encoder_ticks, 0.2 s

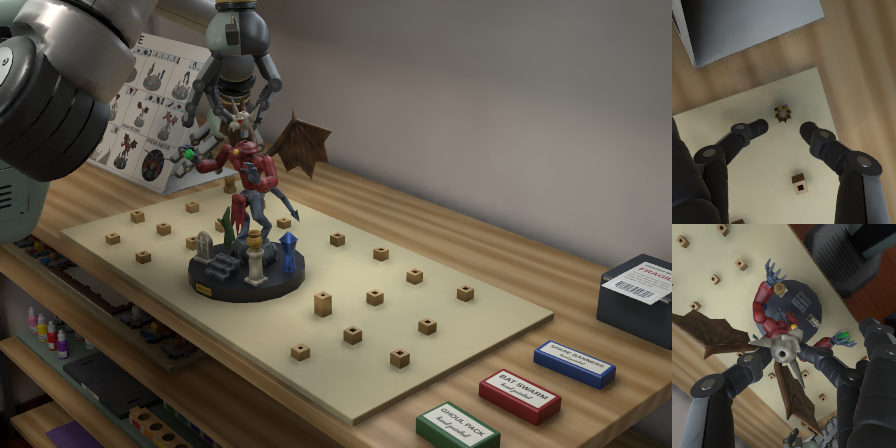R joints 136 -5 -123 87 -67 52 30, 490 11 274, -8 -15 -98, -81 59 -2, 22, tips 0 -20 144, 23 78 145, 0 19 146, -23 82 143. L joints 106 21 -133 69 -68 9 -66, 676 317 72, 13 31 -94, 92 -39 0, 31, tips 0 25 145, 23 -103 129, 0 -23 147, -23 -103 129. Torso joints 712. Base. Camera -264 -1044 638, 61 69 -39, 75 -66 0
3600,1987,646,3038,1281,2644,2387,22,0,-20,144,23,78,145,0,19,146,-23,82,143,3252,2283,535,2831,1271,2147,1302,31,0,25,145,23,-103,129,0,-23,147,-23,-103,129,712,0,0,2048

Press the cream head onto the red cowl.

3600,1986,646,3037,1281,2645,2386,7,0,10,128,23,79,145,0,-28,115,-23,82,144,3251,2283,535,2832,1271,2146,1303,31,0,25,145,23,-103,129,0,-23,147,-23,-103,129,712,0,0,2048
